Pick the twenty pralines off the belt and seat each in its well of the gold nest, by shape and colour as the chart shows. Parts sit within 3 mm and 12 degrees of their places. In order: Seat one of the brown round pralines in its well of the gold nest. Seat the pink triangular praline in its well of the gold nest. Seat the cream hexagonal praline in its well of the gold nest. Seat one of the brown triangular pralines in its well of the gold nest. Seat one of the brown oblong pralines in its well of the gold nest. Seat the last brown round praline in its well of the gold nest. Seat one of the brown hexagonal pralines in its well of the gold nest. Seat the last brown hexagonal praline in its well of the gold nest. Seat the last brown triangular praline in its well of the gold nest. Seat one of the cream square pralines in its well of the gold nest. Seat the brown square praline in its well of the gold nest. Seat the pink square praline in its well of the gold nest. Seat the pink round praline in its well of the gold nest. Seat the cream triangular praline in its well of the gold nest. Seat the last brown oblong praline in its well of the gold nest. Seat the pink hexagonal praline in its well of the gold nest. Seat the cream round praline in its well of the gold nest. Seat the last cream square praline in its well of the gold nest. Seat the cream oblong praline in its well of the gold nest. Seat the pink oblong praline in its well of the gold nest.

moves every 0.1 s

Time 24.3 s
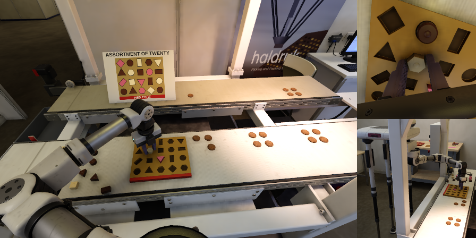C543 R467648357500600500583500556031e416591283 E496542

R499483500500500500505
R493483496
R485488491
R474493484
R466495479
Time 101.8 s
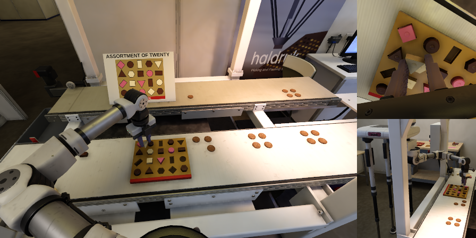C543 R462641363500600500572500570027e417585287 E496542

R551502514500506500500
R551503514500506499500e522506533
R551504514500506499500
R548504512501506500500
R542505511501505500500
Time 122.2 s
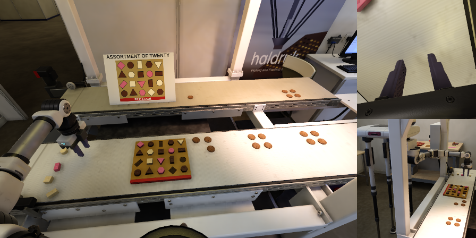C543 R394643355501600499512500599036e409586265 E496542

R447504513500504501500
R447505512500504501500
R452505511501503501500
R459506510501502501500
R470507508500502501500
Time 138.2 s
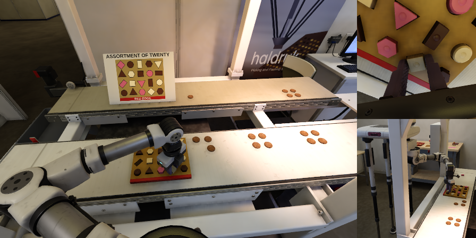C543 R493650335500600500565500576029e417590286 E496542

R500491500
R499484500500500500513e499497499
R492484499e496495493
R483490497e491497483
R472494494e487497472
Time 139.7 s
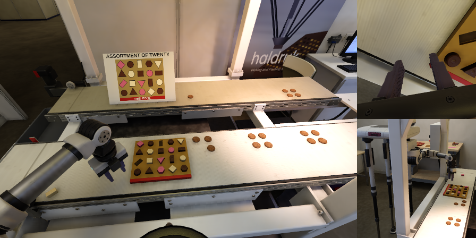C543 R438642325501600500568500573042e407586240 E496542

R447500490500501501500
R448502489500501500500
R448502489500501500500
R448502489
R448502490500501501500e502502489
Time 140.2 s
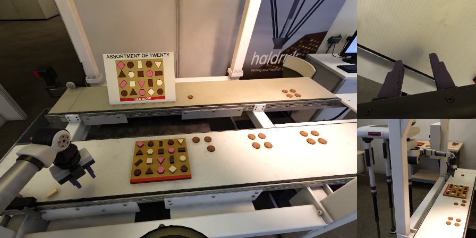C543 R411643320501600500569500572042e408585229 E496542

R448503490500502501500
R449504490
R453505490
R460506492
R471508494500501500500
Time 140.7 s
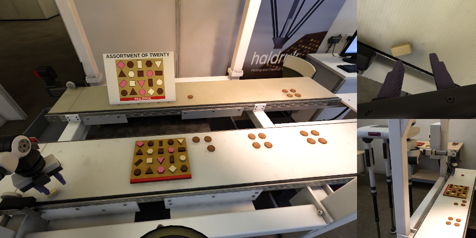C543 R385644315500600500571500571042e409585227 E496542

R481508496
R490505498
hold
hold
hold
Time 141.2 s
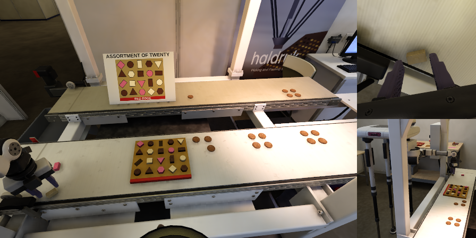C543 R380647314500600500571500570042e409586228 E496542

R500505500
R501510500
R501513500
R500512500
R500507500
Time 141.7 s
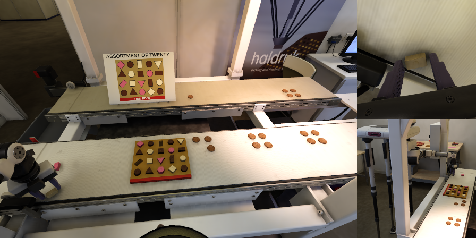C543 R380651314500600500571500570042e409588228 E496542

R500502500
hold
R500500500500500500488
hold
hold
hold
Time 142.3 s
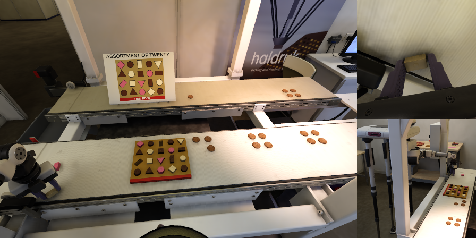C543 R380652314500600500571500570033e409588228 E496542

hold
hold
R500498500
R500489500500500500496
R501479500
R506479504500498500500
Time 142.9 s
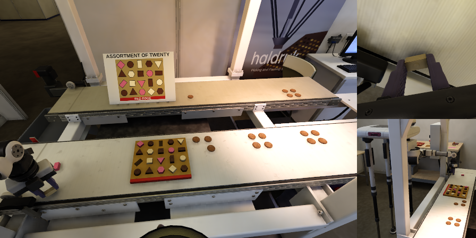C543 R380649314500600500571500570033e409586228 E496542

R514486508500496500500
R525491515500494500500e499500506
R533493520500492500500
R539495524500490500500
R543495526500489500500
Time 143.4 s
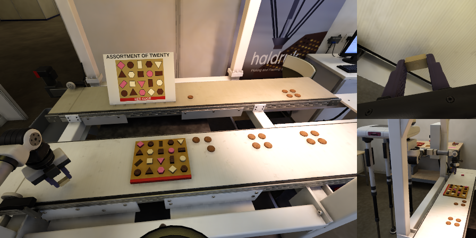C543 R392643320500600500564500577033e408585232 E496542

R545496527500488500500
R546496527500488500500
R545497527500488499500
R545498527500489499500
R545499527500489500500
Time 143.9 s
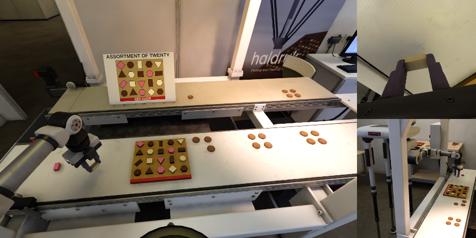C543 R418641336500600500544500590033e407584246 E496542

R545499527500489500500e502504535
R545500527500488500500
R545501526500488500500
R545501526500488500500
R545501527501489500500
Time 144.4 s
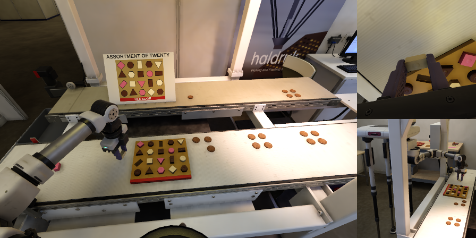C543 R442641350500600499524501597033e409585266 E496542

R545502527501489500500
R545503527500488500500
R545503527500488500500
R545504526500489500500
R540504524500490500500
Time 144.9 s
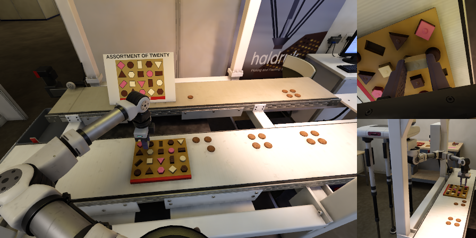C543 R466643364500600499503501600033e417585288 E496542

R534505520501491500500
R525507515501494500500
R517508510500496499500e510509514
R509505505500498499500
hold
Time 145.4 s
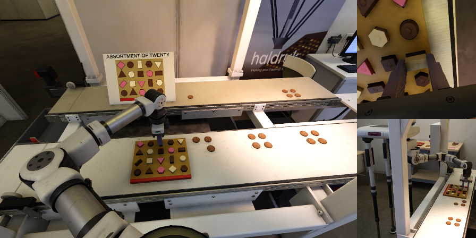C543 R478646370501600499492501600033e424588298 E496542

hold
hold
R500504500
R499508500
R499511499
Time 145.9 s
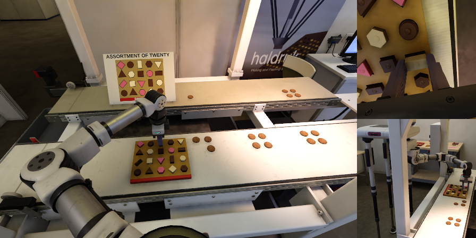C543 R478646371500600500493500600033e424588298 E496542

R500512499500500500515
R500508500500500500505
R500503500
hold
hold
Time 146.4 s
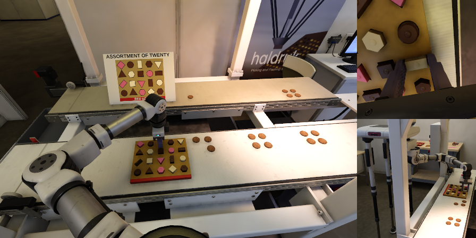C543 R478650370500600500493500600038e424590298 E496542

hold
R500499500
R500491500
R498483500500500500504
R491484498500499500500
R482490495
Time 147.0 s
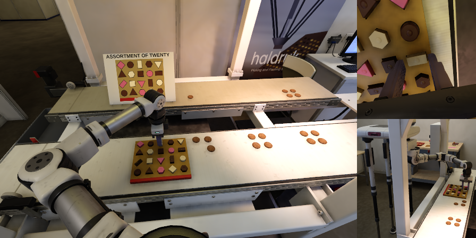C543 R477645370500600500492500600041e423587297 E496542

R470494492500498500500
R460495489500498500500
R452496487500497500500
R447497485500497500500
R444497485500496500500e485501466
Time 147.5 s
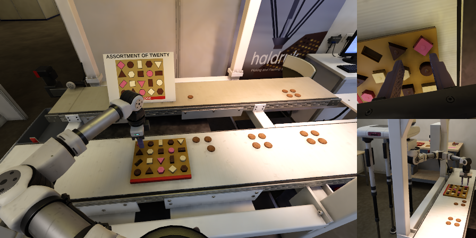C543 R458643365500600500488500599042e415585283 E496542

R444498485500496500500
R444499485500497500500
R444499484500497501500
R444499484500496501500
R445500485499497500500
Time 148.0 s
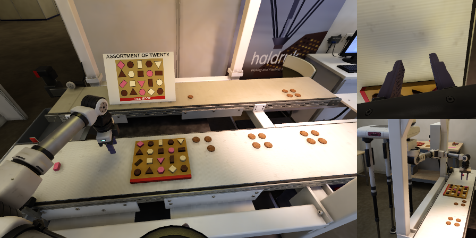C543 R425642356500600500481500598042e409585267 E496542

R445501485499497500500
R444501485500497501500
R444502484500496501500e498504484
R444503484500496500500e498504489
R445504485500496500500
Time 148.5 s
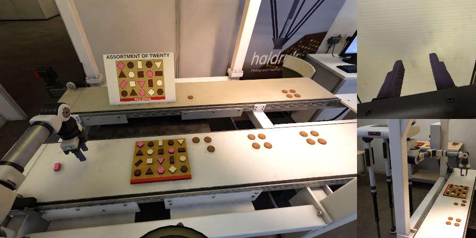C543 R396643349501600500475500597042e408585259 E496542

R446504485500497501500
R451503487500497501500
R458506488
R469508492500498500500
R479509494
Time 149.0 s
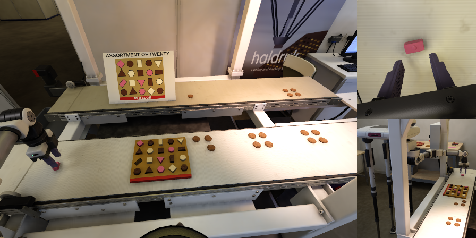C543 R372644342501600500471500596042e408584259 E496542

R489506497
hold
hold
hold
R500505500
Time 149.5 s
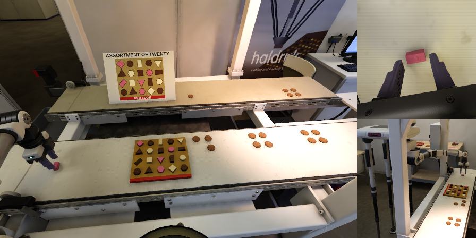C543 R369645342500600500470500595042e408585260 E496542

R501510500500501500500
R501513500
R500512500
R500507500
hold
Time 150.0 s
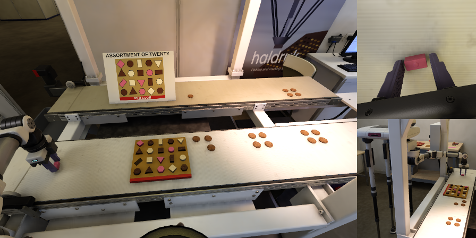C543 R369650342500600500471500596042e408587260 E496542

R500500500
R500500500500500500488
hold
hold
hold
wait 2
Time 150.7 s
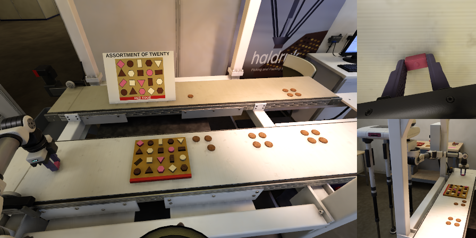C543 R370650342500600500471500596033e408587260 E496542

R500494500500500500496
R500483500
R504478500500501500500
R513482500500504500500
R524488501500508500500
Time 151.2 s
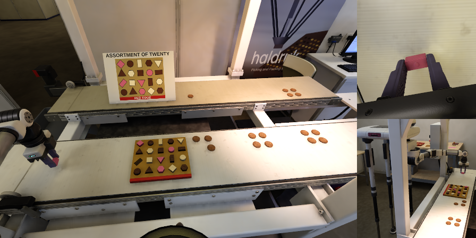C543 R373643342500600500475500597033e408584259 E496542

R536491502500512500500
R546493502500515500500
R553494503500518499500
R556496503500519499500
R557497503500519499500
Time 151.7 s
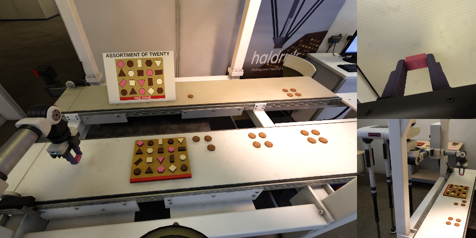C543 R399640343500600500505500600033e407582253 E496542

R558498503500519499500e500501499
R558499503500519499500e500502503
R558500503500519499500e501504508
R557501503500519500500
R557501503500519500500
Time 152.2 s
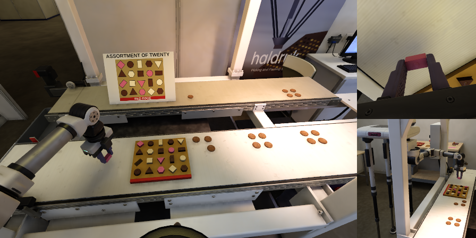C543 R429641344499600500538500592033e407583255 E496542

R557505502500519499500
R554504503500518499500
R548505502500516500500
R538506502500513500500
R527509501500509499500
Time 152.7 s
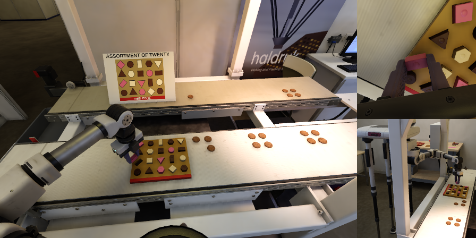C543 R453643345500600500563500578033e409584265 E496542

R516508501500505499500
hold
hold
R500500500
R500500500
R500502500500501500500
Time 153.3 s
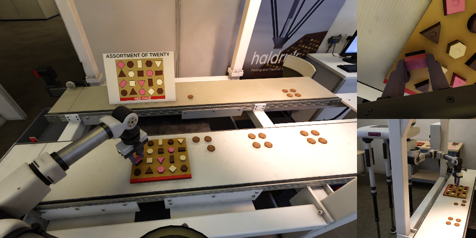C543 R456645345500600500565500576033e409585267 E496542

R500506499
R500510499500501500500
R500512500e500510499
R500510500500500500514
R500506500499500500505
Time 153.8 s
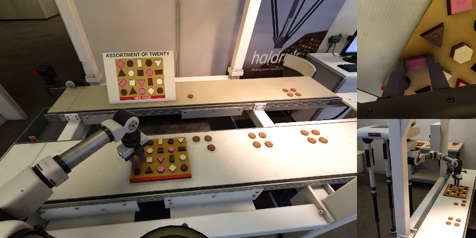C543 R456649344500600500566500575033e410587267 E496542

hold
hold
hold
hold
hold
hold
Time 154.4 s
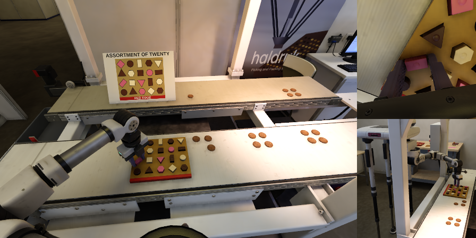C543 R456649344500600499566500575038e410587267 E496542

R500495500
R500486500
R498473499501500500522
R494460497
R488461494
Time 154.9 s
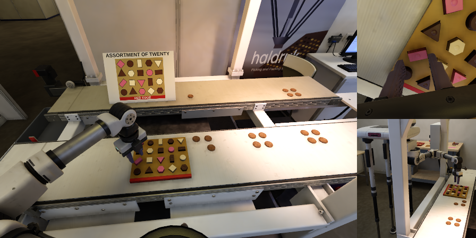C543 R455639344500600500566500575038e409582266 E496542

R483475492
R481482491499500500500
R480477490
R483474491
R488479493
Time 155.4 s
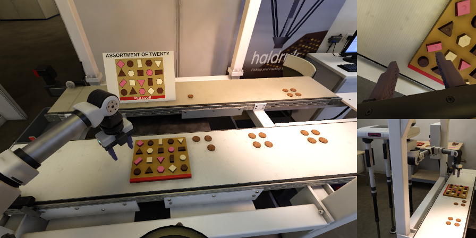C543 R446625339500600500566500575060e408575258 E496542

R493487497
R497494499
R499499500
hold
hold
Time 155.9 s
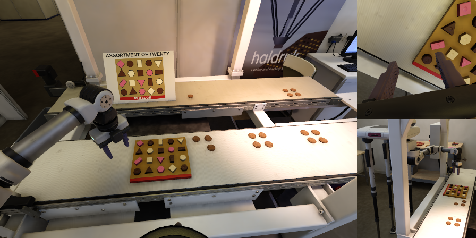C543 R444622338500600500566500575060e408573256 E496542

hold
hold
hold
hold
hold
